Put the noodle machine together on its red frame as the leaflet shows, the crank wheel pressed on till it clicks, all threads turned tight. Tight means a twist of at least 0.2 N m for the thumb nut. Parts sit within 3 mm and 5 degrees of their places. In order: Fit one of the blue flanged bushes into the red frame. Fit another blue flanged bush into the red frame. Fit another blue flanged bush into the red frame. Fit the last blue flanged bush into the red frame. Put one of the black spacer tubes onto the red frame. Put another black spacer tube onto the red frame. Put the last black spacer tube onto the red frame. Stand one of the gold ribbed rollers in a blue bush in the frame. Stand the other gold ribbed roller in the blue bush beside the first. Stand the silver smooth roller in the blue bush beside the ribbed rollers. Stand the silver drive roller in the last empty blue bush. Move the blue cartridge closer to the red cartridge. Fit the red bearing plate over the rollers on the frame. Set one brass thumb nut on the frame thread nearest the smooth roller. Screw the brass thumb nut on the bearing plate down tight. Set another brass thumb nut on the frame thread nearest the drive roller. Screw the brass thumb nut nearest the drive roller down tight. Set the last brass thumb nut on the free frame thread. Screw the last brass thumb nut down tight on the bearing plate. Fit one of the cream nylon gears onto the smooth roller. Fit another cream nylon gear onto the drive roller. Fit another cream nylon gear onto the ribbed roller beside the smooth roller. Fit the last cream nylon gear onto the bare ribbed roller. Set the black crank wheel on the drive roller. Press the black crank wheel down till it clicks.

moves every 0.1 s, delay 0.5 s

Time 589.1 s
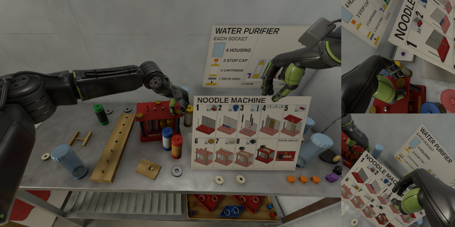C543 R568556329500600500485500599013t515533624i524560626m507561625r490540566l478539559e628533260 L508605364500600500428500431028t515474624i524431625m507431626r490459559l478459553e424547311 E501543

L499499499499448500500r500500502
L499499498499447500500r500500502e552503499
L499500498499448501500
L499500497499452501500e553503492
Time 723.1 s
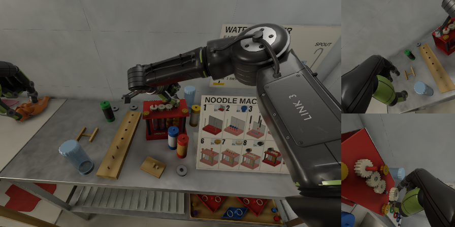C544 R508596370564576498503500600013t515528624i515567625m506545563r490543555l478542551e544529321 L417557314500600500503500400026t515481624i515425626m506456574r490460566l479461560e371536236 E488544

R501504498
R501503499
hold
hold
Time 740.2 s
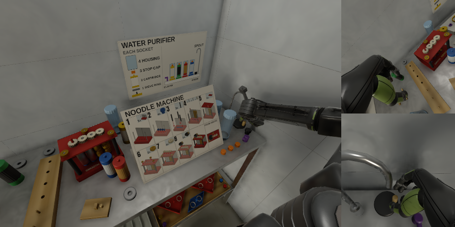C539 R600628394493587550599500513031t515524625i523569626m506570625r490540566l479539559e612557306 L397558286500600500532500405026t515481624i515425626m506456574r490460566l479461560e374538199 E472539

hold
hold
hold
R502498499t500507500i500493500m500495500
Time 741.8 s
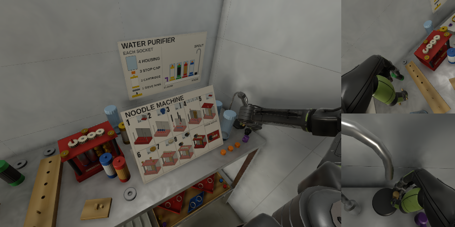C539 R601634394493587550599500513010t515533625i524558626m506559625r490540566l479539559e610558308 L397558286500600500532500405026t515481624i515425626m506456574r490460566l479461560e374538198 E472539

R500491499r500500497l500501498
R500485499m500491496l500500498
R500482499t503521492r500501497l500500498
R500482498
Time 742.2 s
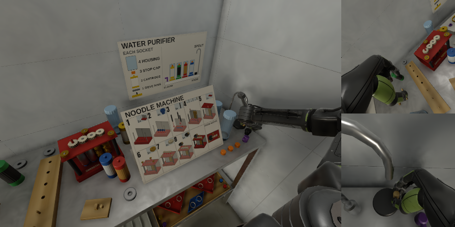C539 R600634394493587550599500513008t515535624i524557626m506559624r490540562l479539556e610558308 L397558286500600500532500405026t515481624i515425626m506456574r490460566l479461560e374538198 E472539

R501481495t504523490i497486494m499490495l500501498
R503480491t504525489i497485493m499489494r499501499
R508483481t504527488i496484493m499488494
R512486472r500502499
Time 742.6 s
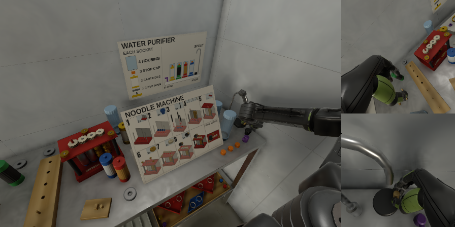C539 R600631394493587550599500513008t515536624i524557626m506559625r490540559l479540553e611558307 L397558286500600500532500405026t515481624i515425626m506456574r490460566l479461560e374538198 E472539

R514488467t505529487i496484493
R515489465m500488494e516508462
R514489466
R514490467t505528487
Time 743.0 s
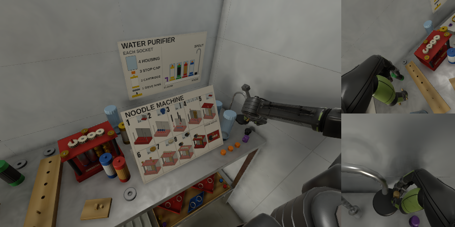C539 R602623392493587549599500513007t515536624i525556625m506559624r490541557l478541551e614557303 L397558286500600500532500405026t515481624i515425626m506456574r490460566l479461560e374538198 E472539

R513490469
R511491473
R506494483
hold
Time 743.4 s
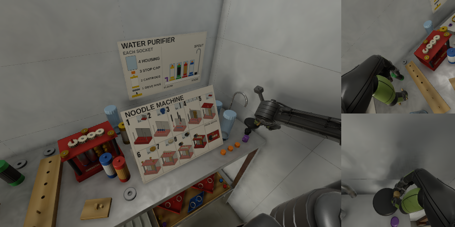C539 R608619378493587550599500513007t515536624i523557625m506559624r490543556l478541551e621559289 L397558286500600500532500405026t515481624i515425626m506456574r490460566l479461560e374538198 E472539

Rt504527488m499489495
hold
hold
hold
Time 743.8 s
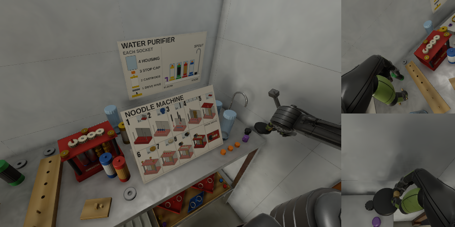C539 R613615366493587550599501513007t515536624i523557625m506559624r490543556l478541551e625561273 L397558286500600500532500405026t515481624i515425626m506456574r490460566l479461560e374538199 E472539

R500480499500496499500
R501461499500492499500e502504484
R501450499501489500500
R500445499501487500500
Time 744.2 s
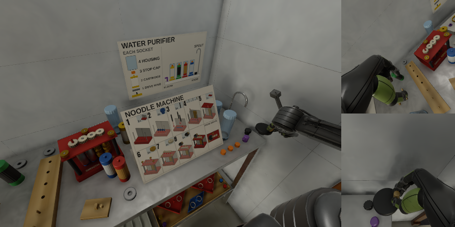C539 R613615365493587549599501513007t515536624i523557625m505559624r490543556l478541551e626561272 L397558286500600500532500405026t515481624i515425626m506456574r490460566l479461560e374538199 E472539

R499442499500486500500
R498443499500487500500e500502498
R491445500500487500500e500502505
R483448499500486500500e499500513
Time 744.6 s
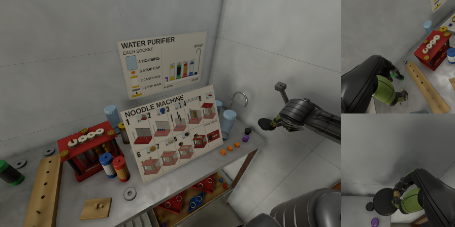C539 R613605365490587549598500520007t515536624i523557625m505559624r490543556l478541551e626561269 L397558286500600500532500405026t515481624i515425626m506456574r490460566l479461560e374538199 E472539

R470454497500486499500
R459462496500487500500
R451473495500487500500
R447482495500487500500
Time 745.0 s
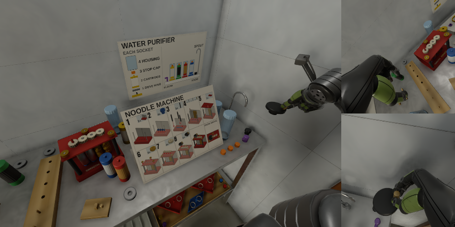C539 R612581365480586546592500539007t515536624i523557625m505559624r490543556l478541551e626562265 L397558286500600500532500405026t515481624i515425626m506456574r490460566l479461560e374538199 E472539

R445488495500486500500
R444492494500486500500
R445494494500487500500
R445494494500487501500
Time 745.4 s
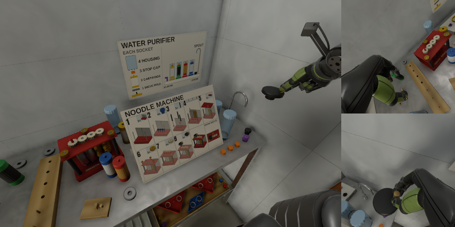C539 R598562364471587541582500557007t515536624i523557625m505559624r490543556l478541551e625560272 L397558286500600500532500405026t515481624i515425626m506456574r490460566l479461560e374538199 E472539

R444494494500486501500
R444494494500486500500
R444496494500486500500
R445498494500487501500
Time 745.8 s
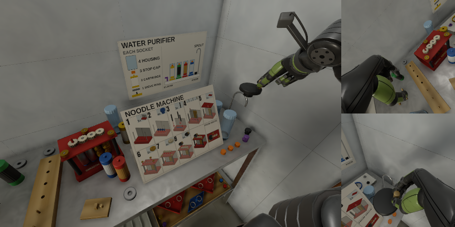C539 R574558361464587535569500572007t515536624i523557625m505559624r490543556l478541551e623557282 L397558286500600500532500405026t515481624i515425626m506456574r490460566l479461560e374538199 E472539

R445498494500487501500e478489531
R445498494500486500500
R445498494500486500500
R445499494500486500500
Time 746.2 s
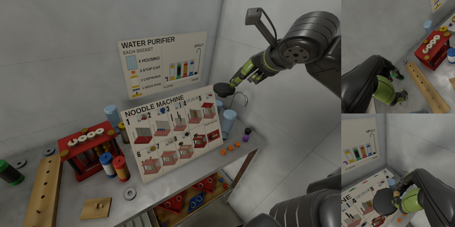C539 R550556359458587527553500585007t515536624i523557625m505559624r490543556l478541551e618554296 L397558286500600500532500405026t515481624i515425626m506456574r490460566l479461560e374538199 E472539

R445498494500487501500
R445497494500487501500
R446498493500487501500e464490524
R445498493501486501500
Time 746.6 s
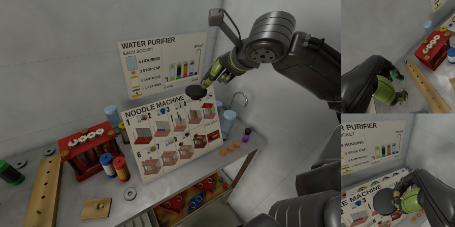C539 R526556356454587517535500594007t515536624i523557625m505559624r490543556l478541551e608550310 L397558286500600500532500405026t515481624i515425626m506456574r490460566l479461560e374538199 E472539

R445498494501486500500
R445498494500487500500
R445498494500487501500
R445498494500487501500
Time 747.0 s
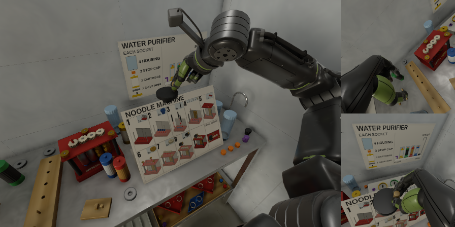C539 R502556354451587508516500599007t515536624i523557625m505559624r490543556l478541551e594546323 L397558286500600500532500405026t515481624i515425626m506456574r490460566l479461560e374538198 E472539

R446501494500487501500e458498510
R446504494500486501500e458498507
R446506494500486501500
R446507494500487501500
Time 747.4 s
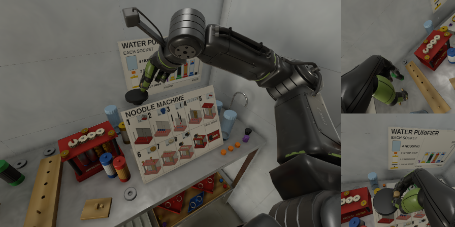C539 R478555351451587498496500600007t515536624i523557625m505559624r490543556l478541551e576543332 L397558286500600500532500405026t515481624i515425626m506456574r490460566l479461560e374538198 E472539

R445506494501487501500
R446506495501487501500
R448512495500487501500
R453519495500487501500e460510494
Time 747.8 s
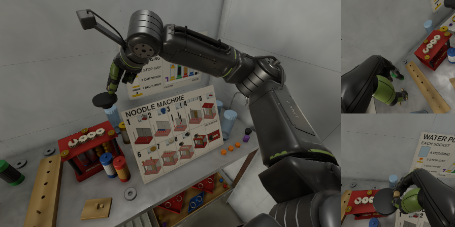C539 R454557348452587487476501597007t515536624i523557625m505559624r490543556l478541551e558542337 L397558286500600500532500405026t515481624i515425626m506456574r490460566l479461560e375538198 E472539

R465532497500487501500e473517496
R480540499501488501500
R493540501501493501500
R500533500500497501500
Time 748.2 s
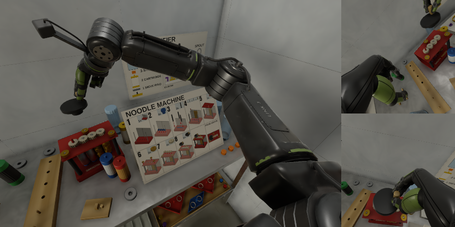C539 R430560346455587478457500590007t515536624i523557625m505559624r490543556l478541551e538544337 L397558286500600500532500405026t515481624i515425626m506456574r490460566l479461560e375538198 E472539

R502517500
hold
R501499499500500500500t503527488i498482492m500490496
hold
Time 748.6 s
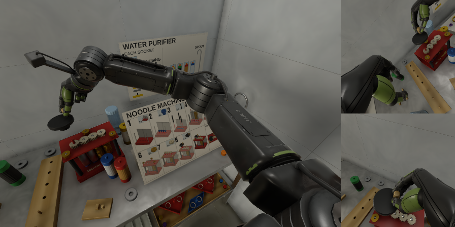C539 R417576344460587471441500581007t515536624i523557625m505559624r490543556l478541551e526552336 L397560286500600500532500405026t515481624i515425626m506456574r490460566l479461560e375538198 E472539

E502501
Rt504526488i495486494m500489495 E519503
E548507
E581511
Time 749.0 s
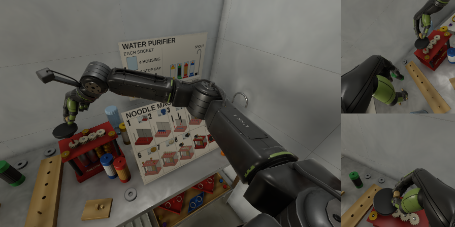C539 R416583344460587470440500580007t515536624i523557625m505559624r490543556l478541551e526558336 L397559286500600500532500405026t515481624i515425626m506456574r490460566l479461560e375538198 E472539

R502498499 E605514
E610514
E596512
Rt505526489i496484493m500488495 E564508
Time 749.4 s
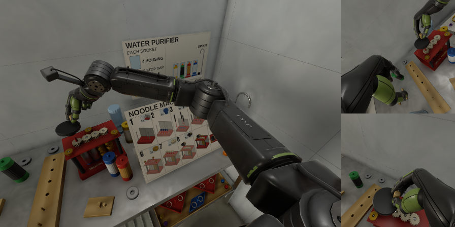C540 R421583348459587472443500582006t514537623i525555625m506559625r490543556l478541551e530558335 L399559290500600500528500404026t515481624i515425626m506456574r490460566l479461560e374538203 E474540

hold
hold
hold
hold
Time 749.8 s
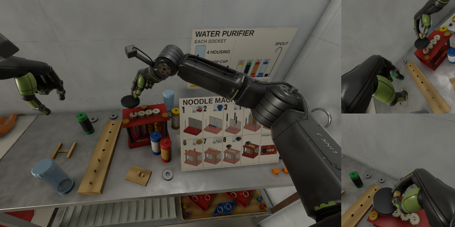C543 R476582371451587491481500598006t514537623i524556625m506559625r490543556l478541551e571556314 L433558327500600500486500401026t515481624i515425626m506456574r490460566l479461560e374537258 E498543

hold
hold
R501500499500500498500
R500502499499500497500t506524490i497485493m500489495
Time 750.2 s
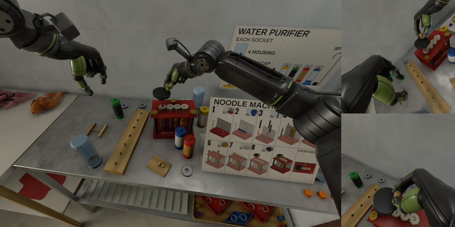C544 R500581373450587499498500600006t514537623i523556625m506559625r490543556l478541551e584556302 L450558337500600500470500405026t515481624i515425626m506456574r490460566l479461560e380537279 E507544

R500503499499500496500t506522491i497486494
R500503499499500496500t506521491m500490495
R500503498499500496500t505520492
R500503498499500496500m500491496
Rt504522491m500491496
R501500499500500499500
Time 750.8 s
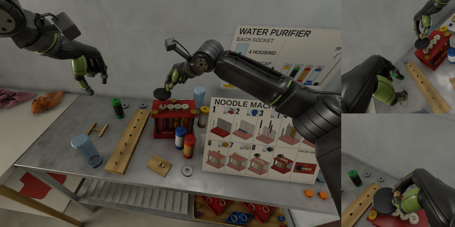C544 R500582373453588498498501600007t514537624i523556625m506559625r490543556l478541551e583555302 L450558337500600500470500405026t515481624i515425626m506456574r490460566l479461560e380537279 E508544

Rt504523490i497485493m500490496
hold
hold
R501498498t504524490i497484493
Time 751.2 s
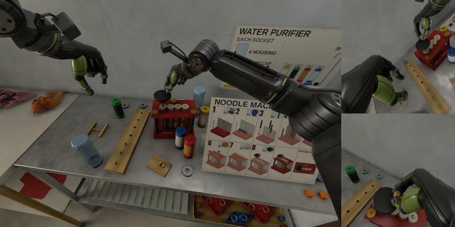C544 R500584373458591497498503600007t515536624i523556625m506559624r490543556l478541551e581554303 L450558337500600500470500405026t515481624i515425626m506456574r490460566l479461560e380537279 E508544

R501499498t504525489i497483492m500489495
R502501497501500502500
R502503497
R502503498
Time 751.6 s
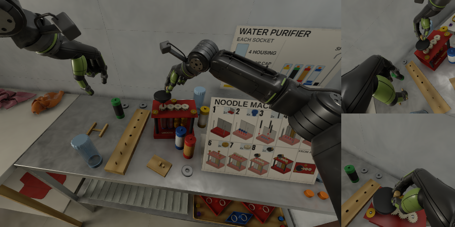C544 R500585373459591497498503600007t515536624i523557625m506559625r490543556l478541551e580554303 L450558337500600500470500405026t515481624i515425626m506456574r490460566l479461560e380537279 E508544

R501503499t504526488
R501503499
R501503498i498482492m500488494
R501503498
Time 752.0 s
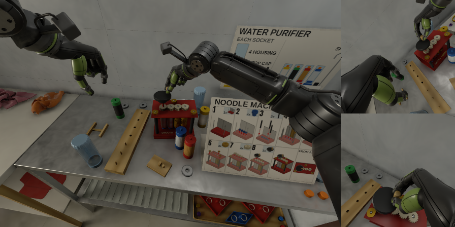C544 R500585373458591497498502600007t515536624i522557625m506559625r490543556l478541551e581555303 L450558337500600500470500405026t515481624i515425626m506456574r490460566l479461560e381537279 E508544

hold
hold
hold
hold
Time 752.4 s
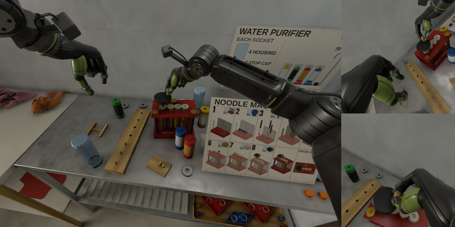C544 R500587373457590497498502600007t515536623i522557625m506559625r490543556l478541551e582556303 L450558337500600500470500405026t515481624i515425626m506456574r490460566l479461560e380537279 E508544

R501499498
R502499498
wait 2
Rt503525489i497483493m499489495
hold
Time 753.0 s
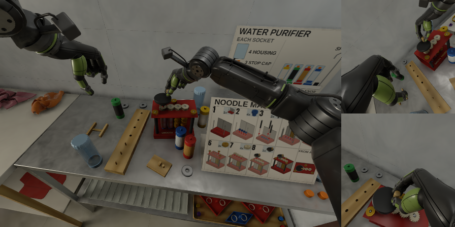C544 R500588373457590497498502600007t516536623i523557625m506559625r490543556l478541551e582557303 L450558337500600500470500405026t515481624i515425626m506456574r490460566l479461560e380537279 E508544

R501499498
R501501498
R501503499t503524490i497484493
R501505499
R501505499
R501504498
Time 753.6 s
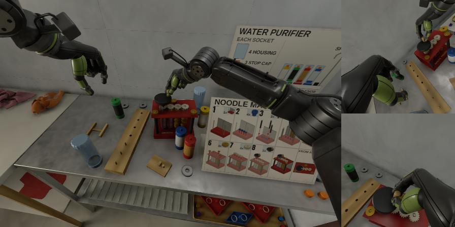C544 R500588373457590498498502600007t515536623i523557625m506559625r490543556l478541551e582557302 L450558337500600500470500405026t515481624i515425626m506456574r490460566l479461560e380537279 E508544

R501502498
hold
R501500499
hold
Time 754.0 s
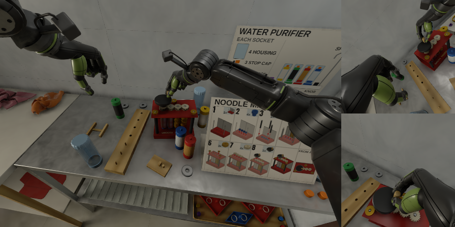C544 R500590373457590497498502600007t515536624i522557625m505559625r490543556l478541551e582558302 L450558337500600500470500405026t515481624i515425626m506456574r490460566l479461560e380537279 E508544

hold
Rt502518493i499488495m500492497
Rt501506498i500496498m500497499
Rt500499500i500501500m500501500
Rt500497500i499503500m500503500
Rt500495500i499505500m500505500
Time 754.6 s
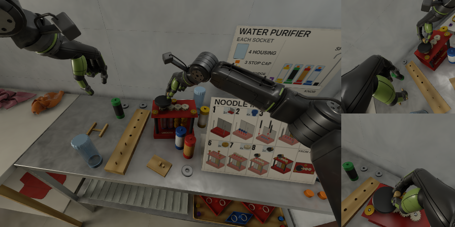C544 R500591373457590498498502600007t515536624i522557625m505559624r490543556l478541551e582559302 L450558337500600500470500405026t515481624i515425626m506456574r490460566l479461560e380537279 E508544

Rt500484500i500518500m500517500r500500503l500500503
Rt500486500m501514500r500499504l500499503
Rt500491500i501510499m501508500r500498507l501498506
Ri501501499r499499504l500499504
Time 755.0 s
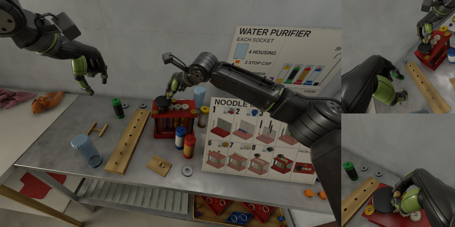C544 R500592373457590497498502600009t515535624i523558625m505559625r490543556l478541551e582559302 L450558337500600500470500405026t515481624i515425626m506456574r490460566l479461560e380537279 E508544

Ri501499500r499501503l500500503
Rr500500502l500500502
Rr500500502l501499502
Rl500500501
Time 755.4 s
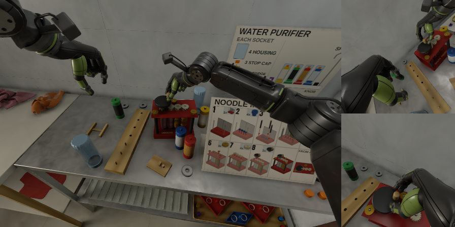C544 R500592373457590497498502600037t515522624i522573626m505574625r490542559l478541553e582559302 L450558337500600500470500405026t515481624i515425626m506456574r490460566l479461560e380537279 E508544

Rr500499501l500500501
R500499498501499500500r500499501
R499499498502493498500
R498498498504487495500
R497498499504484494500
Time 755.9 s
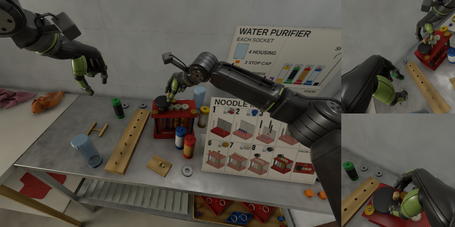C544 R500592373457590497498502600041t515519624i524574625m506575625r490541565l479539559e582559302 L450558337500600500470500405026t515481624i515425626m506456574r490460566l479461560e380537279 E508544

R497498498504483495500
R497498498504483495500
R498498498505483495500
R498498498505483494500e492496503
R497499497504484494500
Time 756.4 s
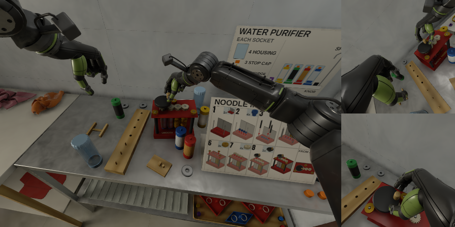C544 R500592372461592496488499599041t515519624i524574625m506575625r490540566l478539559e582559302 L450558337500600500470500405026t515481624i515425626m506456574r490460566l479461560e380537279 E508544

R496498497504484495500
R497499497504484495500
R497499497504483494500
R497498498504483494500
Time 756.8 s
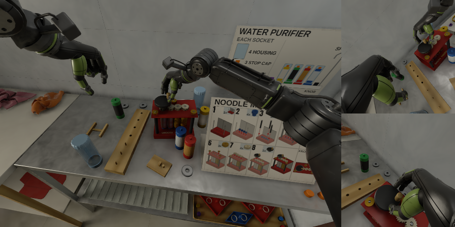C544 R498591372470595493463495593041t515519624i524574625m506575625r490540566l478539559e580559303 L450558337500600500470500405026t515481624i515425626m506456574r490460566l479461560e380537279 E508544

R497498498504483495500
R497498497505483495500
R498499497505484495500
R498499497504484494500
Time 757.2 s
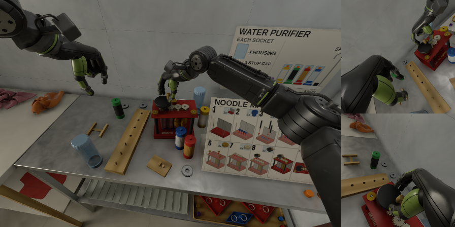C544 R497592371480598492442494581041t515519624i524574625m506575625r490540566l478539559e576558304 L450558337500600500470500405026t515481624i515425626m506456574r490460566l479461560e380537279 E508544

R497499497504483494500
R497498497504484495500
R499499497503490497500
R501501498
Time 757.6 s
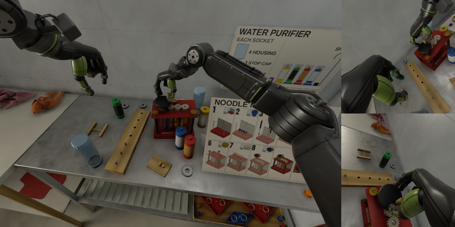C544 R496592371490599495423496563041t515519624i524574625m506575625r490540566l478539559e571558305 L450558337500600500470500405026t515481624i515425626m506456574r490460566l479461560e380537279 E508544

hold
hold
hold
hold
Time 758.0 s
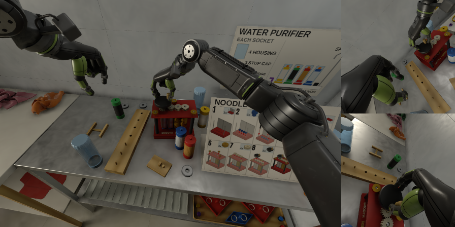C544 R495591371499600499409500542041t515519624i524574625m506575625r490540566l478539559e565557306 L450558337500600500470500405026t515481624i515425626m506456574r490460566l479461560e381537279 E508544

R499499499
R498500499
R498501499
R500503498
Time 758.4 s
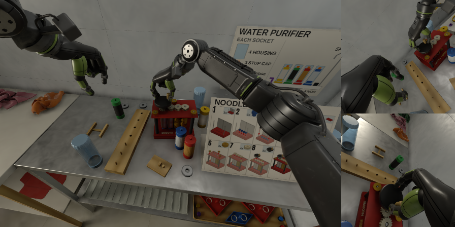C544 R495592370500600500408500540041t515519624i524574625m506575625r490540566l478539559e565557306 L450558337500600500470500405026t515481624i515425626m506456574r490460566l479461560e380537279 E508544

R501504498
R502505499
R502507499
R501509499
R501510499t500503500i500498500m500499500
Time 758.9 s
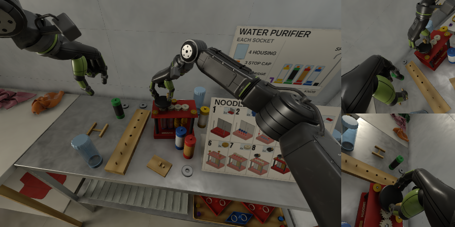C544 R494592371500600500408500540041t515519624i524574625m506575625r490540566l478539559e564557306 L450558337500600500470500405026t515481624i515425626m506456574r490460566l479461560e381537279 E508544

Rt500509499i500496499m500496499r500500498l501500498
Rt501515498i499493499m500494499r500500497
Rt501516498i499492499m500494499l501500497
Rt501512499i499495500m500497500r500500497
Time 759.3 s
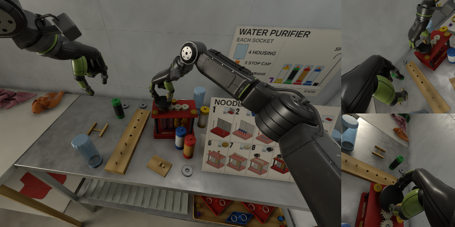C544 R494593371500600500408500540041t515519624i524574625m506575625r490540566l478539559e564558307 L450558338500600500470500405026t515481624i515425626m506456574r490460566l479461560e381537279 E508544

R500513500t501508499i500499500m500501500r500500497l501500498
R500516500t500504500i500502501m500503501l501501498e502506500
R500519500t500503500i501503501m500503501r500500497l500500498
R500520500t500501500i501505501m500503501r500501498l500501498
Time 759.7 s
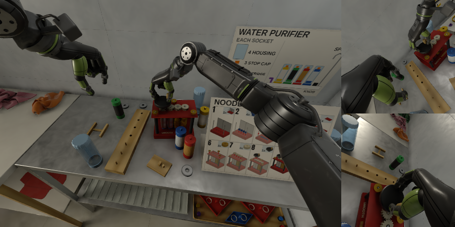C544 R494594371500600500408500540037t515520624i524572625m506571624r490540564l479539558e564558307 L450558338500600500470500405026t515481624i515425626m506456574r490460566l479461560e381537280 E508544

Rt500501500m500503501r500501500l500501500
R501521500499500500500t500500501m500504501l500500501
Ri501506501r500500502l500499502
Rr500500503l500499502
